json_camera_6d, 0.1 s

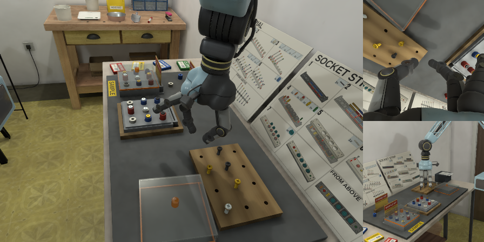R 47 25 580, -12 76 64, -76 -48 43, 24, tips 0 -25 176, 30 124 157, 0 22 178, -30 124 157. Camera 483, 7 -79 -61
{"arm": {"position": [0.047, 0.025, 0.580], "rotation": [-0.637, 0.440, -0.633, -0.762, -0.485, 0.429], "gripper": 0.024, "thumb": [0.000, -0.025, 0.176], "index": [0.030, 0.124, 0.157], "middle": [0.000, 0.022, 0.178], "ring": [-0.030, 0.124, 0.157]}}

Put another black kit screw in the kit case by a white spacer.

{"arm": {"position": [0.084, 0.046, 0.562], "rotation": [-0.638, 0.440, -0.632, -0.762, -0.481, 0.434], "gripper": 0.024, "thumb": [0.000, -0.025, 0.176], "index": [0.030, 0.125, 0.157], "middle": [0.000, 0.023, 0.178], "ring": [-0.030, 0.124, 0.157]}}
